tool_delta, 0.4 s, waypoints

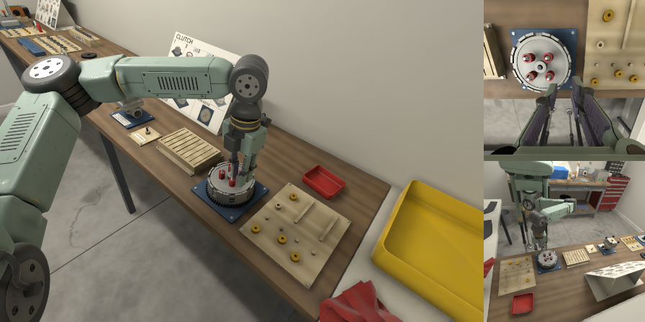R 29 416 421, 0 100 0, 74 0 -68, 24. Base. Camera 547, 5 66 75, 100 -8 0

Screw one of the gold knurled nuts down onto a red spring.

R476583548500500500503 B500500500
